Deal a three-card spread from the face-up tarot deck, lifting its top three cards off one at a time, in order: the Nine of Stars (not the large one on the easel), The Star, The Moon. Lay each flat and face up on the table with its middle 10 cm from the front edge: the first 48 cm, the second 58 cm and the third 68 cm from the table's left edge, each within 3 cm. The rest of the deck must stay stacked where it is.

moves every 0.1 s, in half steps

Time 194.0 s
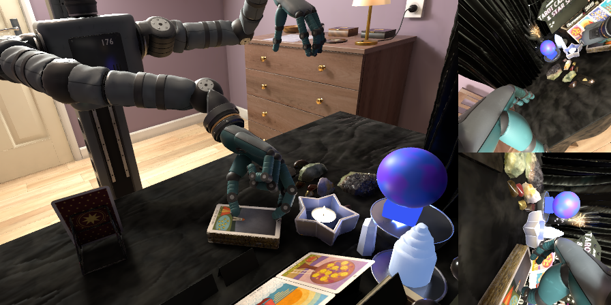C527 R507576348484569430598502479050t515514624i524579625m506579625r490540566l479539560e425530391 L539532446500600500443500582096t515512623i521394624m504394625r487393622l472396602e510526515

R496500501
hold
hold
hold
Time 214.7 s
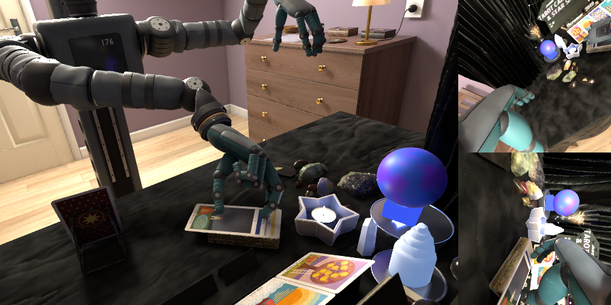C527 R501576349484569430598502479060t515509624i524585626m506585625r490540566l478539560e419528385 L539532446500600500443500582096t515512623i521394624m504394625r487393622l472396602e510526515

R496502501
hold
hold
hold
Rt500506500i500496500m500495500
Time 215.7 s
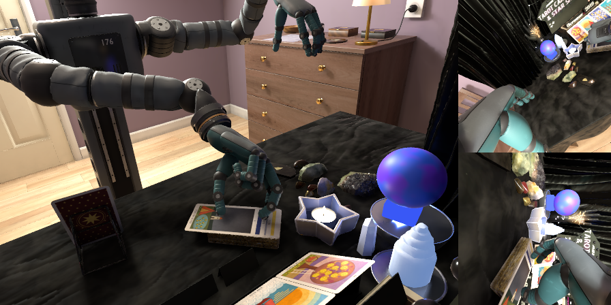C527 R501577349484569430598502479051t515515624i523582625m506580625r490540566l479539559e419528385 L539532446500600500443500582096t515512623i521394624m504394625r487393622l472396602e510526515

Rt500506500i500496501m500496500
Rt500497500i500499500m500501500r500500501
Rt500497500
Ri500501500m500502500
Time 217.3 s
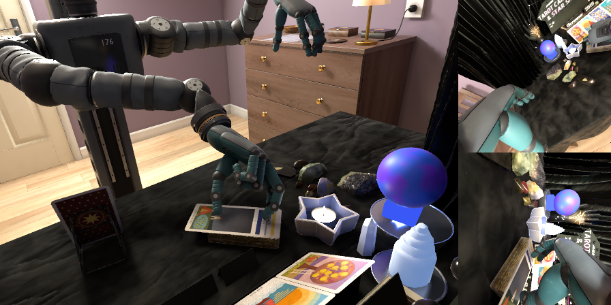C527 R501577349484569430598502479063t515508624i524586625m506586625r490540567l479539560e419528385 L539532446500600500443500582096t515512623i521394624m504394625r487393622l472396602e510526515

hold
Ri500495500m500495500
Rt500503500i500498500m500498500r500500499
R496500501t501515498i500493499m500493499r500500497l500500498
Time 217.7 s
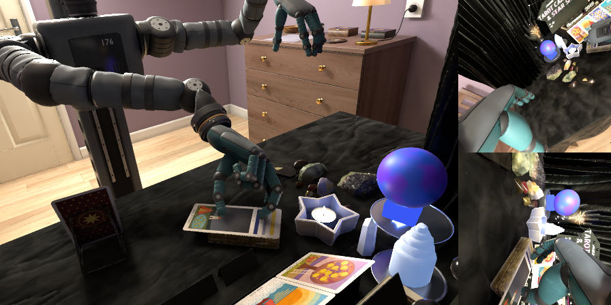C527 R501577349484569430598502479051t515515624i523580625m506581625r490540566l479539560e419528385 L539532446500600500443500582096t515512623i521394624m504394625r487393622l472396602e510526515

Rt500502500i500498500m500499500r500500499l499500500
Rt500496500m500500501r500500501l500500501
Rm500502501l500500501
Ri500502500
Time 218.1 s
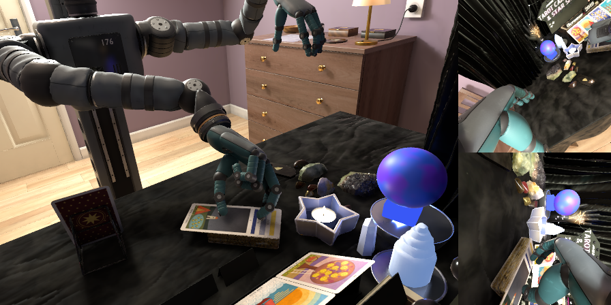C527 R501577349484569430598502479046t515517624i523578625m506579625r490540566l479539560e419528385 L539532446500600500443500582096t515512623i521394624m504394625r487393622l472396602e510526515

hold
Ri501502500
hold
hold
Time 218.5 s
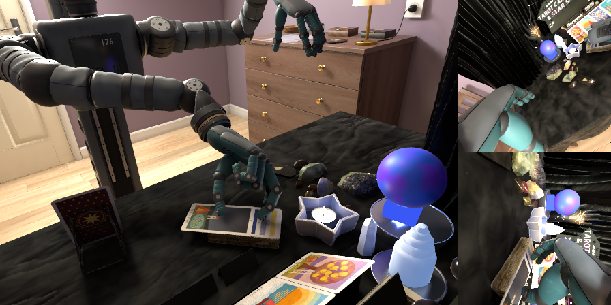C527 R501577349484569430598502479049t515515624i524579625m506579626r490540566l479539560e419528385 L539532446500600500443500582096t515512623i521394624m504394625r487393622l472396602e510526515

hold
hold
Ri500500501
hold
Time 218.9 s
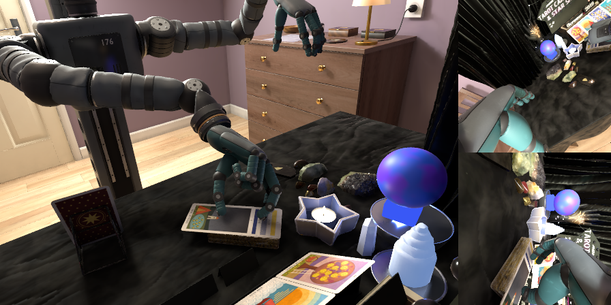C527 R501577349484569430598502479050t515515624i524580626m506579626r490540566l479539560e419528385 L539532446500600500443500582096t515512623i521394624m504394625r487393622l472396602e510526515

Ri500499500
hold
hold
hold
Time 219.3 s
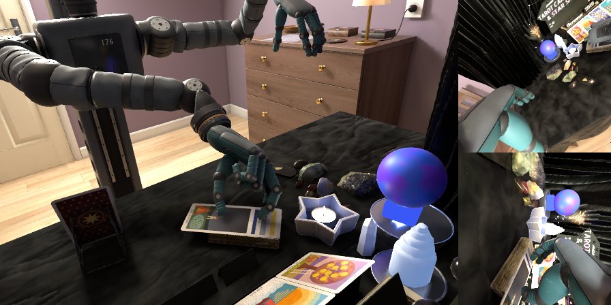C527 R501577349484569430598502479049t515515624i523579626m506579626r490540566l479539560e419528385 L539532446500600500443500582096t515512623i521394624m504394625r487393622l472396602e510526515

hold
R491478502503506495500t500504501i500495500m500495500
R483460501508514488500t500510501i500490500m500489500
R476462502516526476500t500512500i500488500m500488500
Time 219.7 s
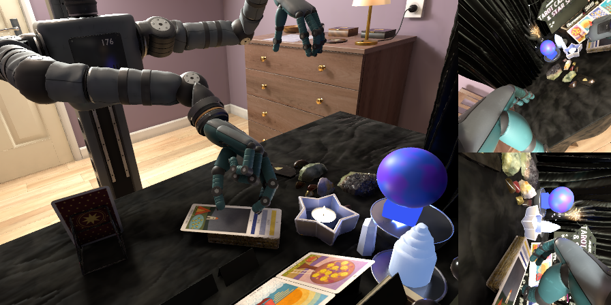C527 R500574349484571431597499476044t515517624i524576626m506576626r490540566l479539560e417526383 L539532446500600500443500582096t515512623i521394624m504394625r487393622l472396602e510526515

R473478502523536465500t500512500i500489500m500489500e480488483
R473486502526540462500t500504500i500494500m500494500
R473488502526540462500t500504500i500496500m500496500
R472490500526542462500t500503499i500497499m500497499
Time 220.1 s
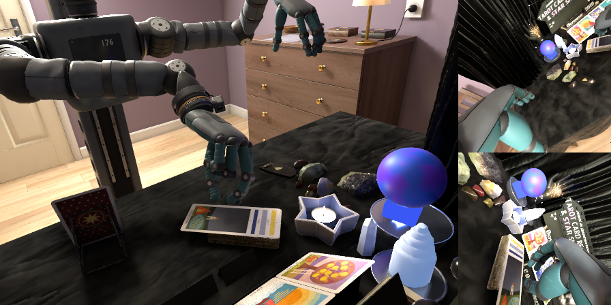C527 R495569350489587451582480446019t515528625i524563626m506563626r490540566l479539560e412525379 L539532446500600500443500582096t515512623i521394624m504394625r487393622l472396602e510526514

R472492500526542462500t501511497i499494498m500494498r500500498l500500498
R472492500524542464500t500502500i500499500m500499500r499500500l501500500
R472492500524542464500t500498501i500502501m500502501
R472492500525542461500t499496501m500503501r500500501l500500501
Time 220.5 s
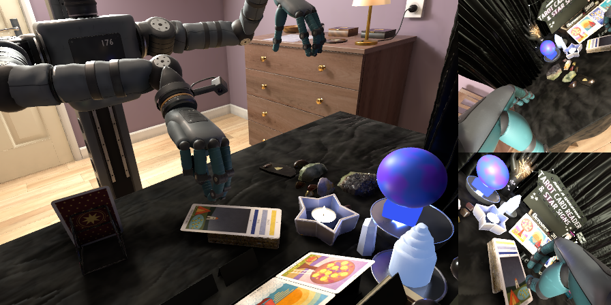C527 R490568351501595468557473422011t516534624i523560625m506560625r490540566l479539559e407527375 L539532446500600500443500582096t515512623i521394624m504394625r487393622l472396602e510526514

R470494502525542461500e480506488
R470494502526542462500e474504488
R471494503527542464500
R471496503527542467500
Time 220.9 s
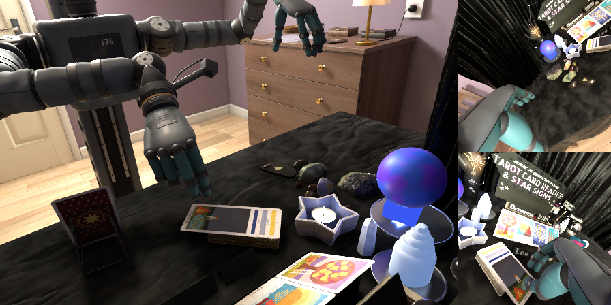C527 R484567352524596485517480403015t515531624i523562626m506562626r490540566l478539560e401529373 L539532446500600500443500582096t515512623i521394624m504394625r487393622l472396602e510526515

R473498502527544467500
R473500502528544468500
R476502502528544471500
R477502504531546474500
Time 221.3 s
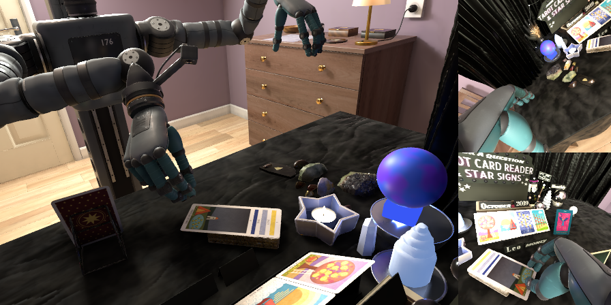C527 R480567353544590493481501402015t515531624i523562626m506562626r490540566l478539560e397534372 L539532446500600500443500582096t515512623i521394624m504394625r487393622l472396602e510526515

R477504504533546474500e496502498
R479506502532546476500e493504498
R479506502533546477500
R480508504534546479500
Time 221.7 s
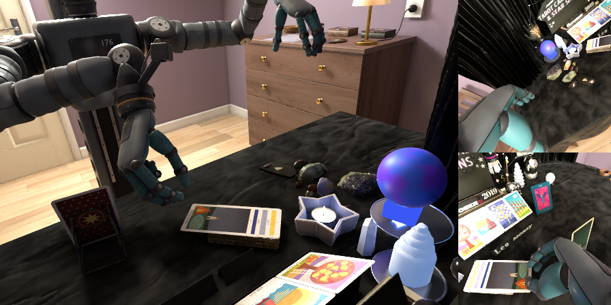C527 R477567354556582496455527415015t515531624i523562626m506562626r490540566l478539560e395536371 L539532446500600500443500582096t515512623i521394624m504394625r487393622l472396602e510526514

R481508503536546480500
R481508503536546480500
R481508503536546480500
R483510504537544482500
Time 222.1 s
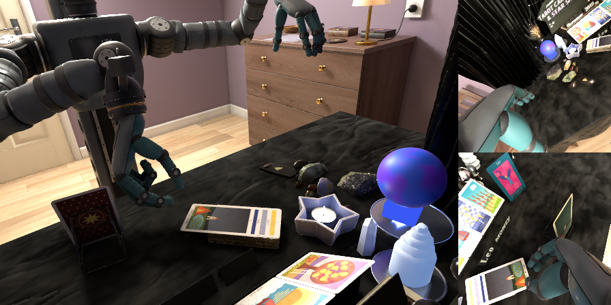C527 R473569354569573494435558451015t515531624i523562626m506562626r490540566l478539560e394541372 L539532446500600500443500582096t515512623i521394624m504394625r487393622l472396602e510526514

R484510503537544482500
R484512503537546482500
R485516504535544483500
R493524504531538484500
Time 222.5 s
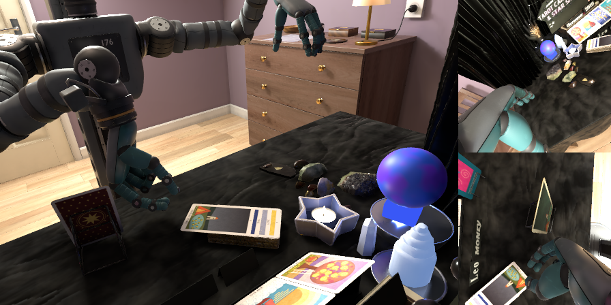C527 R470571355575566490434574488015t515531624i523562626m506562626r490540566l478539560e391546373 L539532446500600500443500582096t515512623i521394624m504394625r487393622l472396602e510526515

R501530502525532486500
R509534498515518493500e507526515
R513534500
R508522501
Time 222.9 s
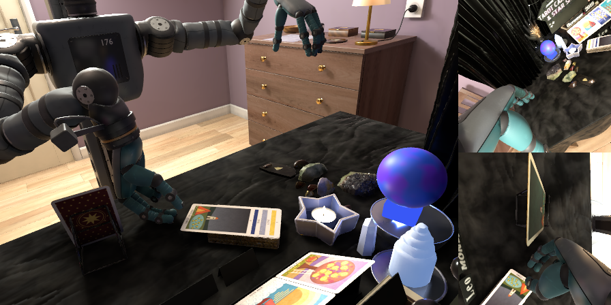C527 R472578354577562485439579512015t515531624i523562626m506562626r490540566l478539560e392551375 L539532446500600500443500582096t515512623i521394624m504394625r487393622l472396602e510526515

hold
hold
R497498500
R499498498
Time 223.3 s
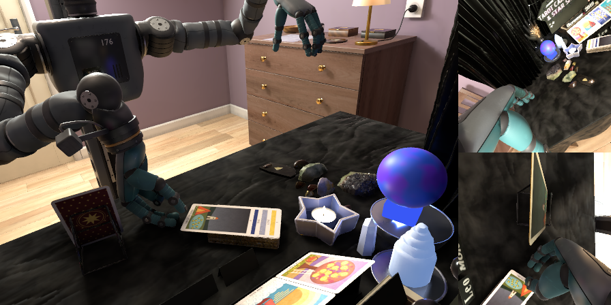C527 R473580354577562485439579512015t515531624i523562626m506562626r490540566l478539560e392551376 L539532446500600500443500582096t515512623i521394624m504394625r487393622l472396602e510526515

R506498498
R516498497
R517498496
R515498496
